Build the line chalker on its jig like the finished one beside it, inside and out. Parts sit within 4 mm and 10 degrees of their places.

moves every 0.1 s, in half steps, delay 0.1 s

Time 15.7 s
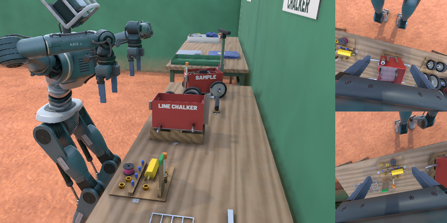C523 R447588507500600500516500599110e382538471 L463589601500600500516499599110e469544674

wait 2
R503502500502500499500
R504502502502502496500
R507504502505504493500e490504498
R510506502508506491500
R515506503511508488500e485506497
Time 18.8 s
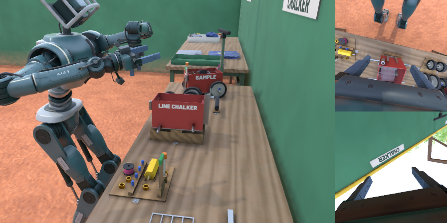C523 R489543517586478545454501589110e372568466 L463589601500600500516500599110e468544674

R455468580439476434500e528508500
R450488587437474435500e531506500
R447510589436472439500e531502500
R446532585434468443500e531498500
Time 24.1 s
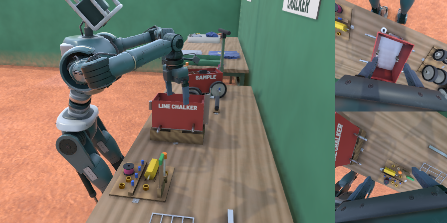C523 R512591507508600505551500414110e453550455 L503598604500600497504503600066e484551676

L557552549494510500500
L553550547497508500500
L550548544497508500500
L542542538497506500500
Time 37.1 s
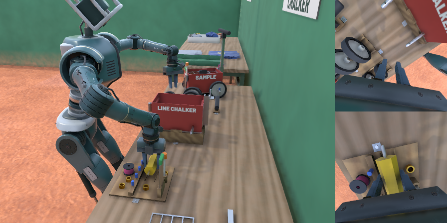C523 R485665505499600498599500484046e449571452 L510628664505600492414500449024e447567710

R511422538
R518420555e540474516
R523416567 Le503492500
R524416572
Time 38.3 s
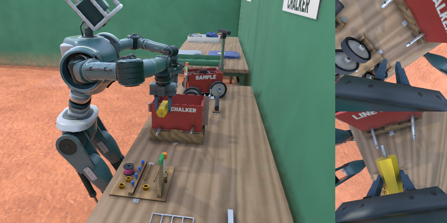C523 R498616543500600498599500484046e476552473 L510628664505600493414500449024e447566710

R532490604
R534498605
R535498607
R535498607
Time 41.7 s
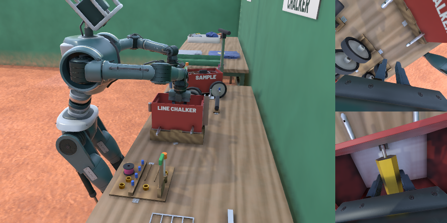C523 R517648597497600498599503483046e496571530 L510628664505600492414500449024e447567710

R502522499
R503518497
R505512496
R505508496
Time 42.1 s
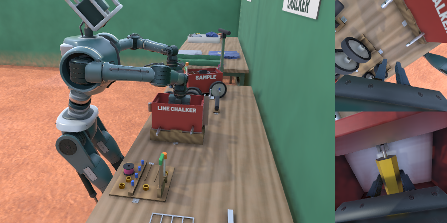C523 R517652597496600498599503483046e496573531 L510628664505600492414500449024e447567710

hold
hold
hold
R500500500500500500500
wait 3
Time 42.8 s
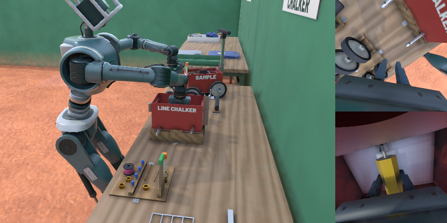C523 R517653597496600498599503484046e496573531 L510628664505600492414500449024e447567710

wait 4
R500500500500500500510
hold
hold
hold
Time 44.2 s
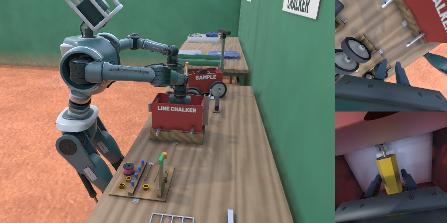C523 R517651596497600497599503484056e496573531 L510628664505600492414500449024e447567710

R500434503
R498424501
R498414501
R498412501
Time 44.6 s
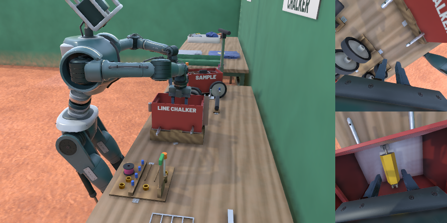C523 R517637597497600498599502483056e496566529 L510628664505600492414500449024e447567710

R502416496
R502422487
R506438466
R510454444498500501500
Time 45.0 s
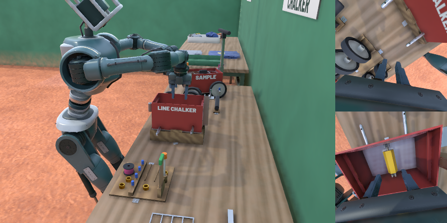C523 R517620595497600498599502483056e496557527 L510628664505600492414500449024e447567710

R515476419496500501500
R520490402496500501481
R522498393497500500500
R522500387497500500500
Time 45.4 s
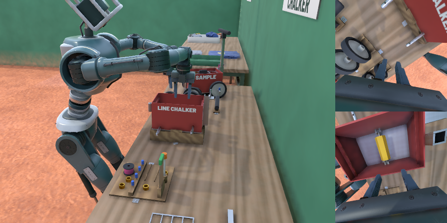C523 R521615578497600496599502483050e495553514 L510628664505600492414500449024e447567710

R521502385494500500500
R521500388e474492425
R522500390494500500500
R522500390
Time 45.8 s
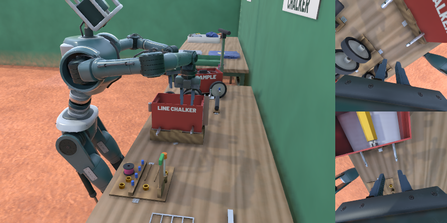C523 R525615555497600493599502483037e490552496 L510628664505600492414500449024e447567710

R521500385496500501500
R522500387496500501500
R522500387494500500500
R522500387494500500500
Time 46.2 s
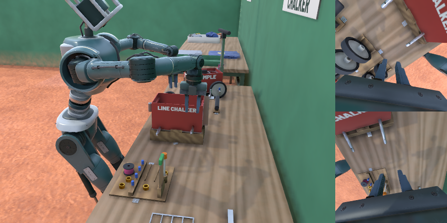C523 R530616528496599490599502483037e481553479 L510628664505600492414500449024e447567710

R521500388494500500500
R521500388e466502460
R521500385494500500500e469498466
R520500387
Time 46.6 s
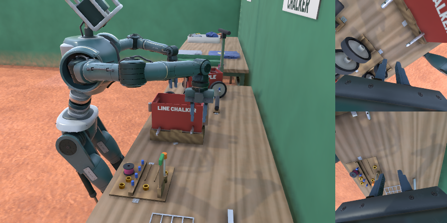C523 R534616508496599488599502484037e476554472 L510628664505600492414500449024e447567710

R518502388494498500500
R513506392
R502518394494500500500
R489530400494500500500
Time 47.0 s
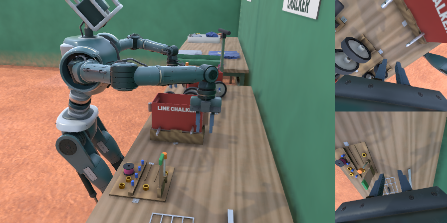C523 R537616485496599486599501484037e470555466 L510628664505600492414500449024e447567710

R474542404494500500500
R465550409
R458556413496500501500
R456558411496500501500
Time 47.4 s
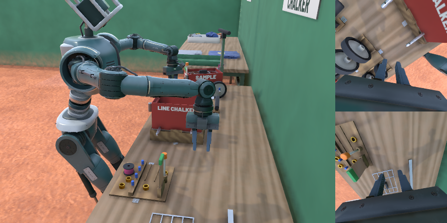C523 R531626466496598483599501484037e462559459 L510628664505600492414500449024e447567710

R458558413494500500500e458516475
R456558411494500500500e458512478
R455558412
R456558414497500500500
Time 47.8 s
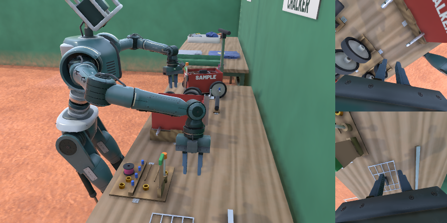C523 R522637448496598480599501485037e453563454 L510628664505600492414500449024e447567710

R456558411494500500500
R456558411
R456556414496500501500
R456556414496500501500
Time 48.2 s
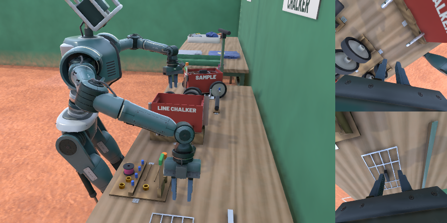C523 R513650430496597477599500485037e447567451 L510628664505600492414500449024e447567710

R461552423494500500500
R466548432
R477538451
R487528469
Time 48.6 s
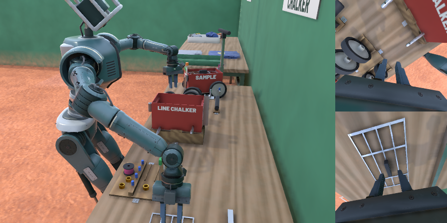C523 R505660414496597475599500484037e445571451 L510628664505600492414500449024e447567710

R495516488
R497506497
hold
hold
R500502500
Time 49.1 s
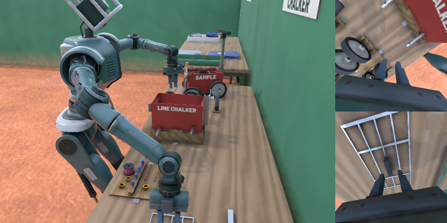C523 R504663412496597475599500485037e446573451 L510628664505600492414500449024e447567710

R500506500
R500506500
hold
hold
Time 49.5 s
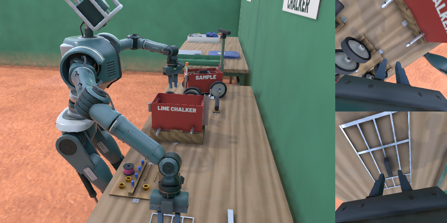C523 R504664412496597475599500485037e446573451 L510628664505600492414500449024e447567710

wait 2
R498504501500498500500
R497510503
R494518502
R496524501
R496528501500498500500
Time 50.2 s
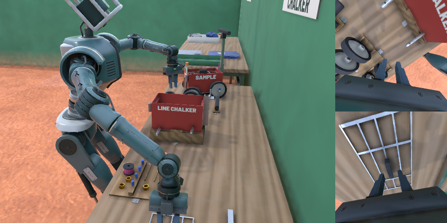C523 R503667412496597475599500485037e447574452 L510628664505600492414500449024e447567710

R497530503
R497526503
R500520500
R500512500
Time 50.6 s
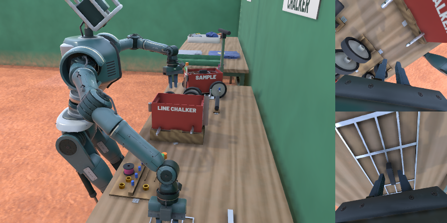C523 R502672413496597475599500486037e448576452 L510628664505600492414500449024e447567710

R501506502
hold
hold
R500500500500500500464
hold
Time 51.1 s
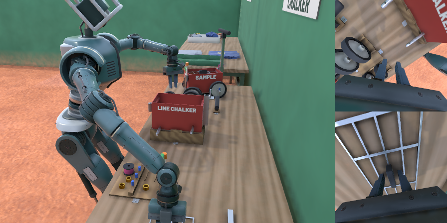C523 R502673413497597475599500486037e449577453 L510628664505600492414500449024e447567710

hold
hold
hold
hold
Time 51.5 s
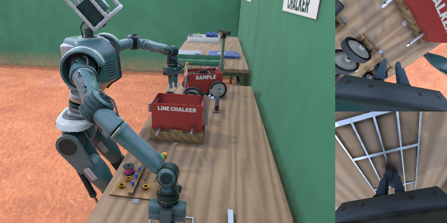C523 R502673413496597475599500486015e449577453 L510628664505600492414500449024e447567710

R502502499499500498500
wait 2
R502498499
R502492499
R502476499
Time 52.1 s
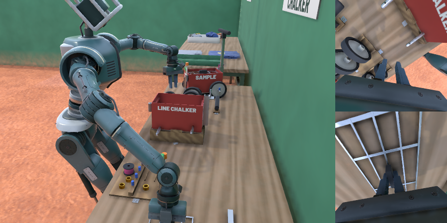C523 R502673413496597475599501486014e449577453 L510628664505600492414500449024e447567710

R500460500
R501444504
R505434509e474468488
R515426518e484470490
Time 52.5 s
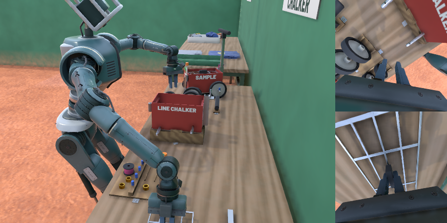C523 R502666413497597474599500486014e445573451 L510628664505600492414500449024e447567710

R524420532e486472493
R536420546
R545418556
R547420562
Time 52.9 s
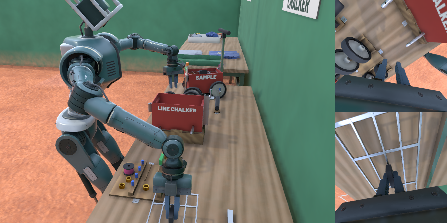C523 R507651419497597474599500486014e442568450 L510628664505600492414500449024e447566710

R550420565
R553420565500496500500
R550422562501492502500
R551420564500486500500
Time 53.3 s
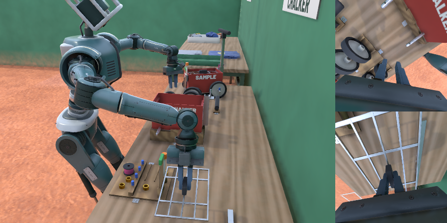C523 R517634432497596474599500487014e446564451 L510628664504600492414500449024e447566710

R550418565500478500500
R550420565500472500500e531468518
R548424567500468500500
R539434574500464500500
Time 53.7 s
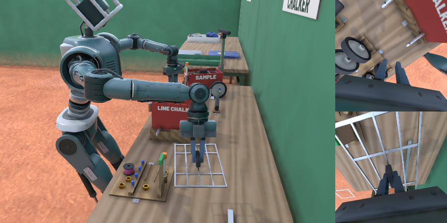C523 R528618445500597474600500501014e453559454 L510628664504600493414500449024e447566710

R526450583500464500500
R511468593500466500500
R498482603500466500500
R489494611500464500500
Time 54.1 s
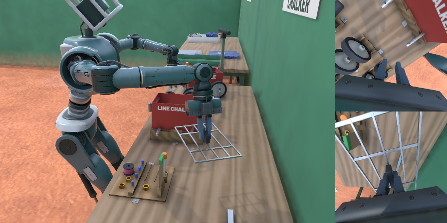C523 R534607464507597475596500529014e458554457 L510628664505600492414500449024e447567710

R485498612500464500500
R483500614503466500500e515488511
R485500612501466502500
R485498612500466500500
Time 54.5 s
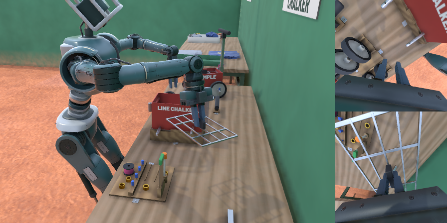C523 R531607485513597478587500550014e460553459 L510628664505600492414500449024e447567710

R483498614500466500500
R485498615502464499500
R483500616500464500500e541486536
R485498615500464500500e543482542
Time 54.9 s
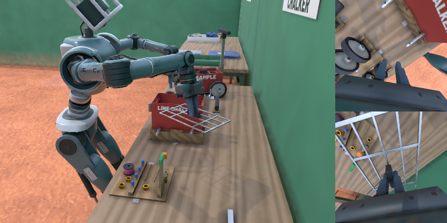C523 R528607508518597481571500570014e466551464 L510628664505600493414500449024e447567710

R483498614500466500500e546486548
R483498614501466502500e545490551
R480500616501464502500e546488558
R482498615500464500500
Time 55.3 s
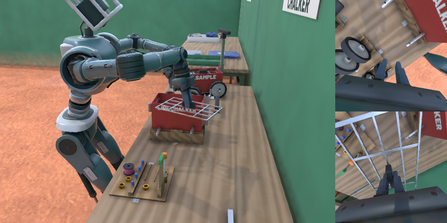C523 R525607531522597486552500586014e476549474 L510628664504600493414500449024e447566710

R482498615500466500500
R483498614502468499500
R482498615502470499500
R482498615500478500500
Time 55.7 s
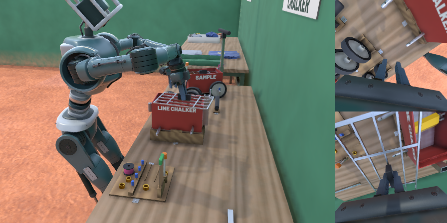C523 R521607558525597493526500596014e487547492 L510628664505600493414500449024e447566710

R482498612500486500500
R483498614500492500500e526492599
R484498608e519492600
R489500598e512498592
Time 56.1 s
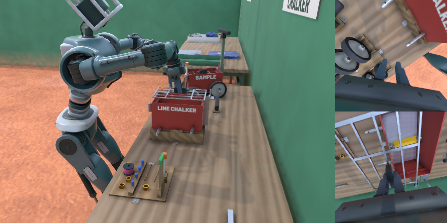C523 R518607578525597495517500598014e492546508 L510628664504600493414500449024e447566710

R494502586503500500500e507504580
R499506561e504508557
R501506538e501504538
R501508517
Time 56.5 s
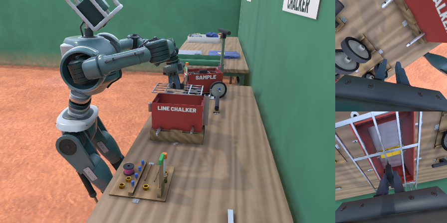C523 R517607596525597496517500599014e494546525 L510628664504600492414500449024e447567710

R500506506
R500504500
hold
hold
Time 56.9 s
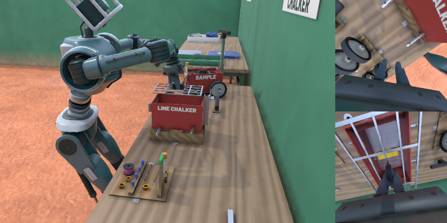C523 R517609599525597496517500599014e494547527 L510628664505600492414500449024e447567710

hold
hold
R499500498
hold
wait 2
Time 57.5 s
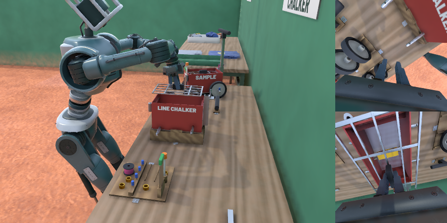C523 R517609598525597496517500599014e494547527 L510628664505600492414500449024e447567710

R500500500
R502502499497498500500
R503504497
R505506496497500500500
R505510496
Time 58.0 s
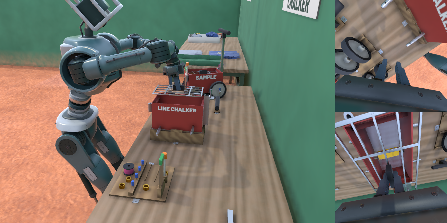C523 R517610598525597495517501599014e494548527 L510628664505600492414500449024e447567710

R503514497497500500500
R502518499
R502522499
R502530499
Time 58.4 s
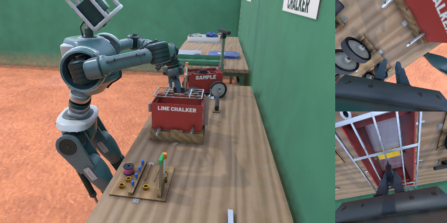C523 R518614597525597493517502599014e495549528 L510628664505600492414500449024e447567710

R499538498
R499540498
R499542498
R500536500
